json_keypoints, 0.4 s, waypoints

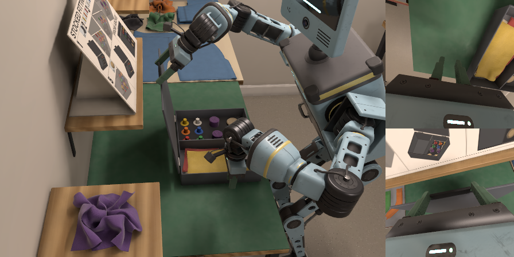R 669 11 381, 67 -1 -74, -1 -100 0, 98. L 459 313 157, 0 1 -100, -2 -100 -1, 26. Base. Camera 707 1115 1126, -10 -73 -67, -99 11 3
{"right": {"points": [588.6, 12.0, 470.0, 670.0, 70.2, 381.3, 668.8, -47.8, 381.3]}, "left": {"points": [458.8, 311.7, 276.5, 459.0, 289.6, 156.3, 459.7, 335.9, 156.7]}, "base": [0.0, 0.0, 0.000]}

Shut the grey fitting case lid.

{"right": {"points": [588.4, 12.0, 470.2, 669.7, 64.1, 381.5, 668.6, -41.9, 381.5]}, "left": {"points": [458.8, 311.7, 276.5, 459.0, 289.7, 156.3, 459.7, 335.9, 156.7]}, "base": [0.0, 0.1, 0.000]}
